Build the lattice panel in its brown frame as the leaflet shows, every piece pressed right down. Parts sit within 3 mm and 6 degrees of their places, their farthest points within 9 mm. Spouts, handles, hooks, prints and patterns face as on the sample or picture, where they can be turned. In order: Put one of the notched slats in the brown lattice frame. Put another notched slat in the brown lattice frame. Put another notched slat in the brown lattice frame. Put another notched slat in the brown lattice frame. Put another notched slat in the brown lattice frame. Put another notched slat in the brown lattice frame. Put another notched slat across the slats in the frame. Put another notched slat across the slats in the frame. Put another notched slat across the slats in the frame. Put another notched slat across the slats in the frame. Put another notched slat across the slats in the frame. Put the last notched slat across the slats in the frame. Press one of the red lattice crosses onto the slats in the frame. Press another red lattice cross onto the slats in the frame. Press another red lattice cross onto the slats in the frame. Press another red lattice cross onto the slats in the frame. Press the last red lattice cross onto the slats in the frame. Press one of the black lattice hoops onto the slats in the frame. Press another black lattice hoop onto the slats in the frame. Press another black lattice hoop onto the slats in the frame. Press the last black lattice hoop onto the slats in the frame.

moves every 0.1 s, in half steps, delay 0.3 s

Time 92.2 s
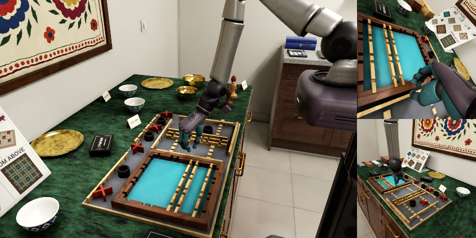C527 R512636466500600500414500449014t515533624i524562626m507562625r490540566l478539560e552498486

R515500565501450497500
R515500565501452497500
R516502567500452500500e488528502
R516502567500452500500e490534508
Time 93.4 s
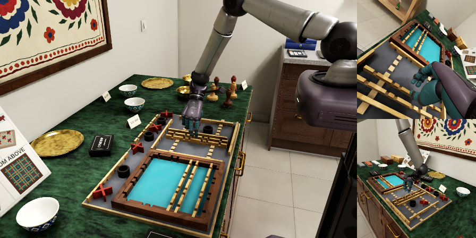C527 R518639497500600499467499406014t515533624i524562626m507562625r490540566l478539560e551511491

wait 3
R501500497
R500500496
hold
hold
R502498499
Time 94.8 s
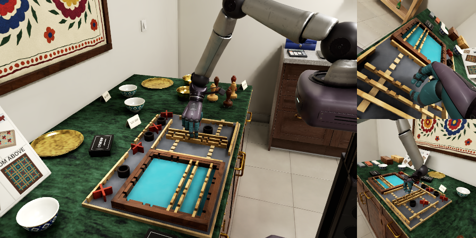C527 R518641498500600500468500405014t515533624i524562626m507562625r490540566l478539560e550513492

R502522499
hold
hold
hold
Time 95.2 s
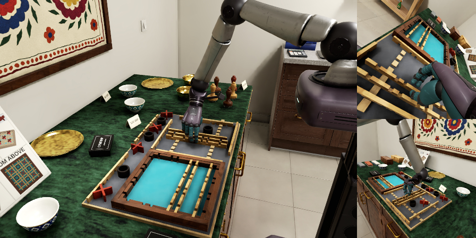C527 R518647498500600499468500405014t515533624i524562626m507562625r490540566l478539560e549518493

Rt500504500i500494500m500495500
hold
Rt500504500i500494500m500495500
Rt500504500i500494500m500495500
Rt500499500i500499500m500495500
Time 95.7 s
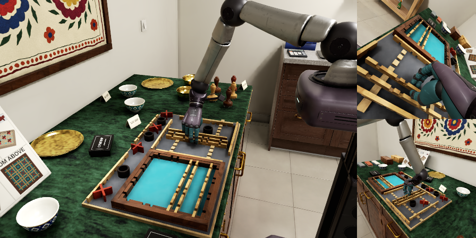C527 R518648498500600499469499405010t515534624i524559626m507559625r490540566l478539560e549519493

Rt500503499i499497499m500499499
Rt501511496i498495497m499497497r500500499l501501498
Rt502518494i498492497m499495497r500500497
R502496499t502519493i498491497m499493497l501501497
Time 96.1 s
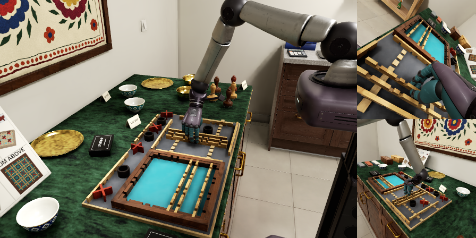C527 R518648498500600499469499405005t515535625i525555626m507555626r490540566l478539560e549519493

R502486499i498491497r500500497l501500497
R502470499m500493496r500500497
R502446499l500500498
R500428496500502500500t502516494r500500497l500500498
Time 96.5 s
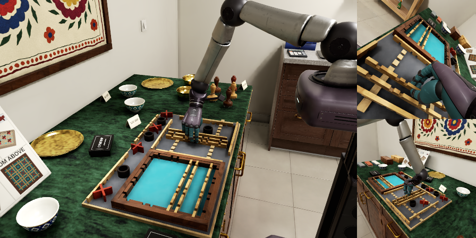C527 R518648498500600499469499405003t515537624i524555626m506555625r490540563l479540557e549519493

R492422479500510500500e512428481
R484430457500518500500r500501497l500501498e510428475
R476450441500530500500e510438475
R473470433500540500500
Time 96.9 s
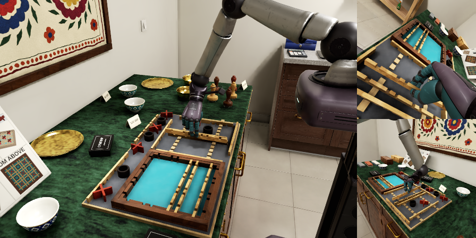C527 R518639497500600500468500405003t515537624i524555626m507555625r490540560l479540554e550513491

R473486433500546500500r500501498l500501498
R473494433501548502500
R472496436501548502500
R474498435501548502500r499501499l500501499
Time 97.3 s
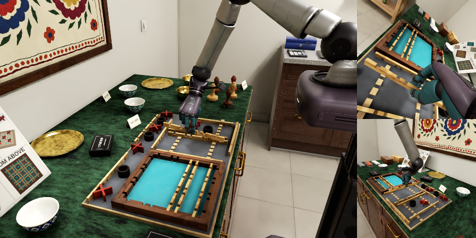C527 R514631490500600500455500411003t515537624i524555626m507555625r490541558l479540553e552502487

R474498435500548500500
R474498435500548500500e516492513
R474498437500548500500e515496518
R477498438500546500500e504498505
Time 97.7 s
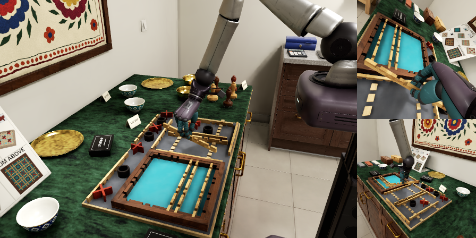C527 R509631479499600500432500427003t515537624i524555626m507555625r490542556l478541551e553497485

R479498437500546500500e476494464
R478500436500546500500
R474500435500548500500
R472500436503550501500
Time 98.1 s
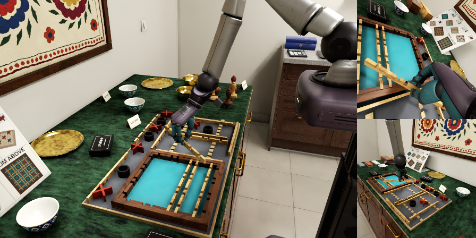C527 R504631467499600500413500452003t515537624i524555626m507555625r490543556l478542551e555496487

R471498438503550501500
R473496438503550501500
R473496438503550501500
R473498438503550501500
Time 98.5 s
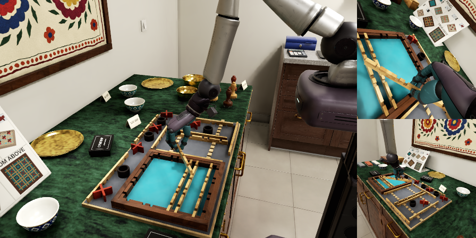C527 R500631457500600500404500474003t515537624i524555626m507555625r490543556l478542551e546494471

R472502436503550501500
R472506436501550502500
R472516436501542502500
R476528441500534500500
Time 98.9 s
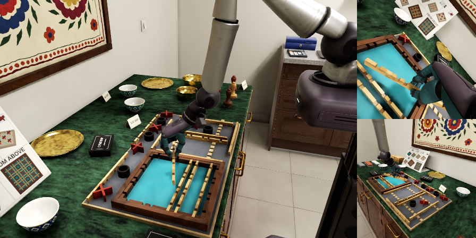C527 R495631446500600502400500502003t515537624i524555626m507555625r490543556l478542551e539493446

R481536456500522500500
R490534474
R497524491
hold
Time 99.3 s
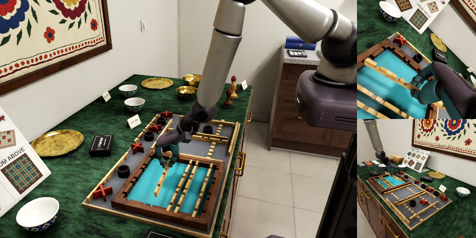C527 R490634434500600502404500529003t515537624i524555626m507555625r490543556l478542551e538497422

hold
hold
hold
hold
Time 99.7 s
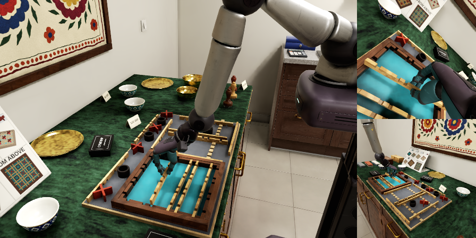C527 R489638432500600502405500532003t515537624i524555626m507555625r490543556l478542551e537502415

R503498503
hold
hold
R503498503
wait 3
Ri498490496m499493497r500501500l501499503
hold
hold
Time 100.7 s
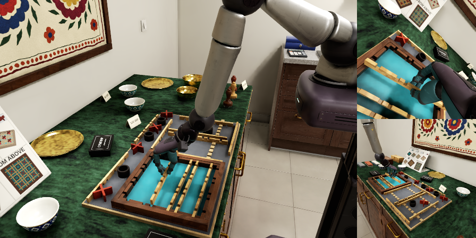C527 R489638432500600502405500532003t515537624i524555626m507555625r490543556l478542551e537502415

Ri498491496l501499502
hold
hold
Rl501499501
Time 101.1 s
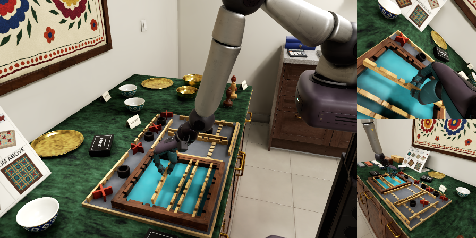C527 R489638432500600502405500532003t515537624i524554626m507556625r490543556l478541553e537502415

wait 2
R503502501505506507500
R502508499506510511500
R504512499506510511500
R502510499
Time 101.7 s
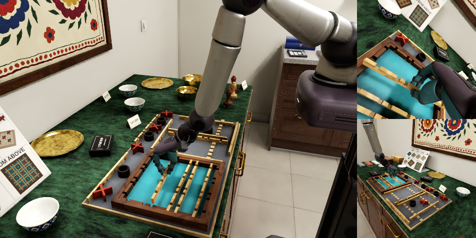C527 R489638432500600502405500532003t515537624i524555625m507556625r490543556l479540555e537502415

R502508499
R500506500501500502500
R502506499
R502506499
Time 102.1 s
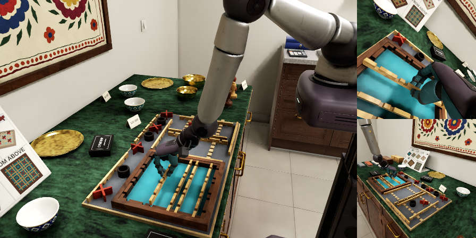C527 R489640432495600505407494536003t515537624i524555625m507556625r490543556l479540555e538505410

R503508501498500501500
R503508501496500501500
R503508503
R503508503496500501500
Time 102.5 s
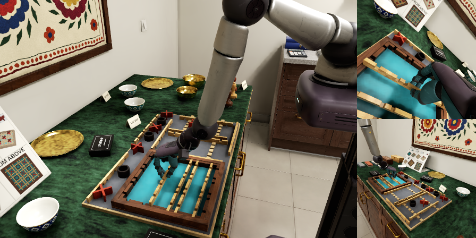C527 R488642432495600506407493536003t515537624i524555625m507556625r490543556l479540555e537507409

hold
hold
hold
R503496501506500498500
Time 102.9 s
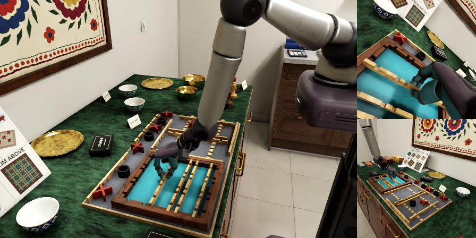C527 R488642432494600504407493536003t515537624i524554625m507556625r490543556l479540555e536507411

R502488499509500497500
R504488499
R506488498504504500500
hold
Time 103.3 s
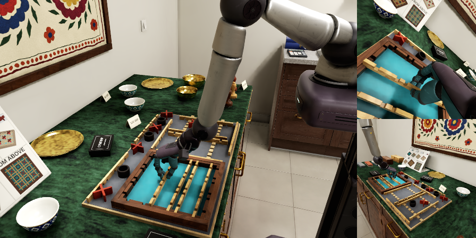C527 R488642432494600504407493536003t515537624i524554625m507556625r490543556l479540555e536508411

hold
hold
hold
R503500501497498499500
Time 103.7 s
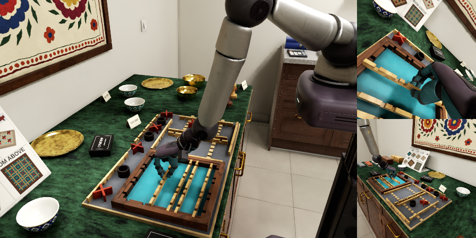C527 R489641432495600507408492537003t515537624i524555625m507556625r490543556l479540555e538507406

R501502502496498500500
hold
hold
hold
hold
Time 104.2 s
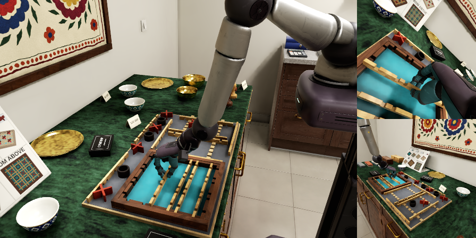C527 R489641432495600507407493537003t515537624i524555625m507556625r490543556l479540555e538507407

R503500501
R501500502498500501500
R501502502496500501500
R501502502
R503502501496500501500
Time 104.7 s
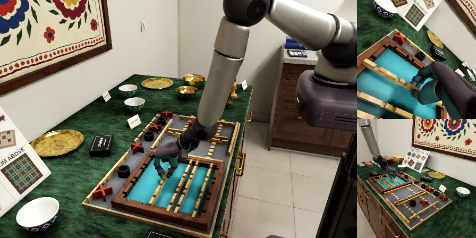C527 R489642432495600506407493537003t515537624i524554625m507556625r490543556l479540555e537507408

R503504501496500501500
R504504500494500502500
R503504501
R503504501496500501500
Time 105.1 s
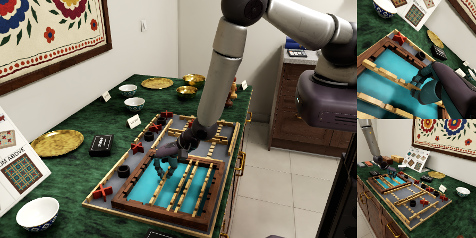C527 R488642432495600504407494537003t514537624i524554625m507556625r490543556l479540555e537507410

hold
hold
hold
R504502499t502512496i498493498m499495498l500499501
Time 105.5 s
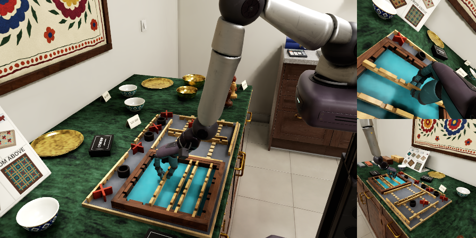C527 R488642432494600502407494537003t514537624i524554625m507556625r490543556l479540555e536507413

R504498499t501504499i499498499m500498499
R504496500t500499500i500501500m500501500l500501500
R504490500t500497500i500503500m500503500l500501499
R506474500t500496500i500503500m500504500
R510460498499498498500l501500500
R518468497500494494500t500499500m500501500
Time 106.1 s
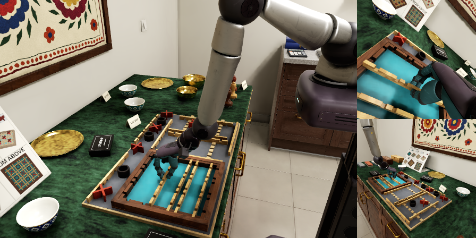C527 R488642432494600501407494537005t514536624i524555626m507557625r490543556l478539555e536507413

R526490497498488488500t501500500i500503500m500501500r500498503l501500502
R523514498498490488500r500499504l501499502
R513526500r500499505l501499503
R507530502r500499502
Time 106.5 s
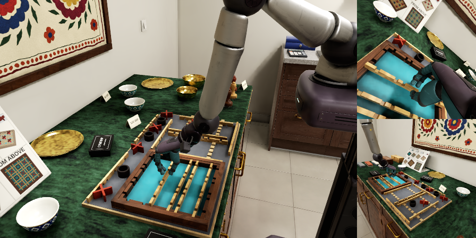C527 R490637431496600501407496535011t514533624i524558626m506560625r490543556l479540555e538502414

R506536500r500497504l500500502
R504540500r500498504
R505540502m500502501r500499503
R504532500i501503501m500502501
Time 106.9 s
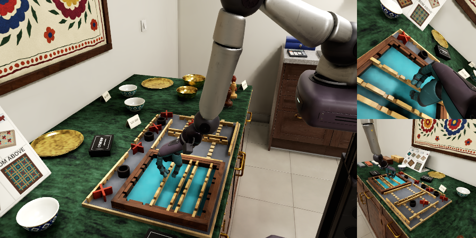C527 R492641431499600500405499532012t515533624i523560625m506560624r490542561l479539558e537503416

Rr500501501
Ri501507502m500504502
Ri502508503m500505503
Ri502509503m500506503
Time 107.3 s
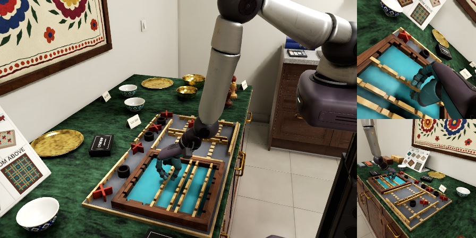C527 R491644431498600500405498532009t515533624i523556623m506558624r490540564l479539559e535507416

Ri502510504m501507504
Ri502511504
Ri502512504m501508504
R511508502i503513504
R513476506i503513504m500508504
R519456527499496496500i503513504m500508504
R525448563499490498500
